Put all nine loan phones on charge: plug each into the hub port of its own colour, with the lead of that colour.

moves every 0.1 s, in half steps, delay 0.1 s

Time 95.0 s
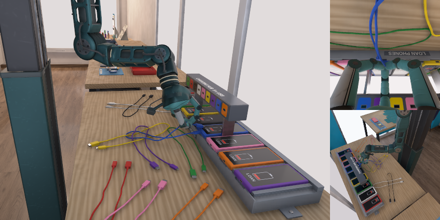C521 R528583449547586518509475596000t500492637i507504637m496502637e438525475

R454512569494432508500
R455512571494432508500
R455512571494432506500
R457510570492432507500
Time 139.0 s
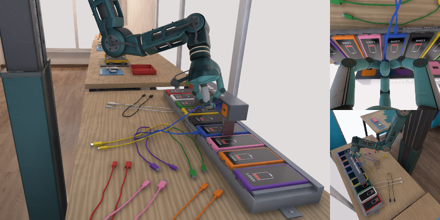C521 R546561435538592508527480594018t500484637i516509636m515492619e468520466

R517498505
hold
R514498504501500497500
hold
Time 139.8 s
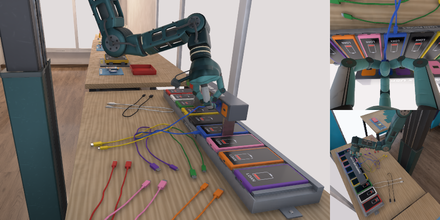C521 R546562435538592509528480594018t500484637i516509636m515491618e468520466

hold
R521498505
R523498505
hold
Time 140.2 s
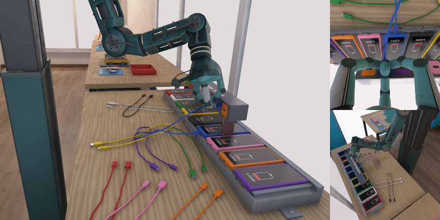C521 R547561435538592509528480594018t500484637i516509636m515491618e469520466

hold
Rt500522478m497502504
Ri472483468m496502506
hold
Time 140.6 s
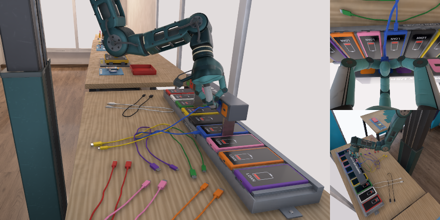C521 R548561436539592509527479594019t500484637i516509636m516491617e469520466

R507500502502500493500
R503498501504500486500i472483469
R503498501503500478500
R500496500504500475500i472483470m498501502
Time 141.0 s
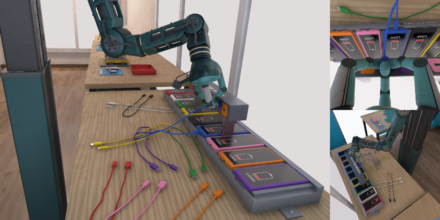C521 R548561436547588510526476594017t500484637i516509636m514492620e465521466

R500494500505500473500i472483469m500500499
R500496500506500475500i471483469m502499495
R497496499503500484500
R493498498i472483469m501499498
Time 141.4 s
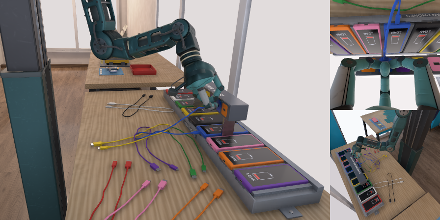C521 R548560436560579513521469593017t500484637i516509636m514492618e457523468

R487498498499500503500i472483470m500500502
R482496496499500504500
R484482497499500504500t500519481i475485474m497502504
R490468497499500504500t500516485i478487480m494503506
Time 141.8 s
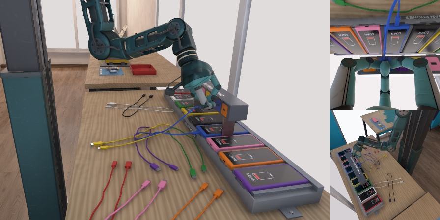C521 R545559435559580513522469593017t500484637i516509636m514492620e456523468

R500460500499500504500t500513488i481489484m491505508
R504464501499500504500t500511490i484490487m491505507
R510476503499500504500i484490487
R510486503i485491487m497501501
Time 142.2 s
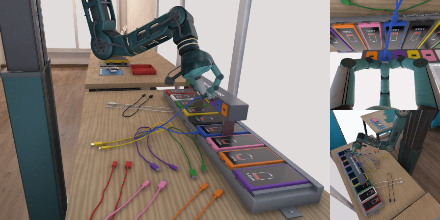C521 R545551435556582512523471593010t500483636i515509636m505497627e459522467

R505496502
hold
hold
hold
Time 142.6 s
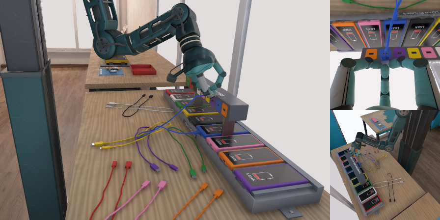C521 R546551435556582512523471593010t500483635i516509637m504497627e460522467

R481500494
R459500493500498500500
R443508505500488500500
R437520526501476502500
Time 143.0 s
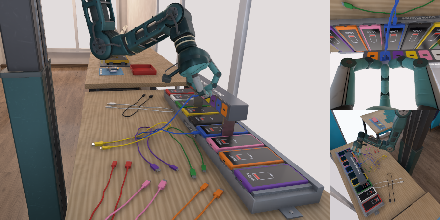C521 R539551435556582514520471594010t500484635i516509637m504497627e454523468

R442532552501460502500t500511493i484490487
R452540574501450502500
R457546583501446504500
R459546584499444504500
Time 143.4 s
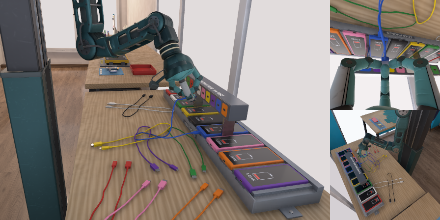C521 R528559449546583531489470595010t500483636i516509637m504497627e442525474

R459544584499444503500
R459544584501444502500
R458544585501444502500
R458544585499446503500i484490486
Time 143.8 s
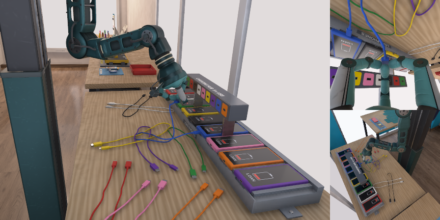C521 R519569467529584546453470583010t500483636i516509637m504497627e433524477

R460546586499446503500t500513490i481489483m503498497
R460546586499444503500t500512491i482490485m502499499
R459544584499444503500
R461546582499448503500t500514489i480488482m502499498
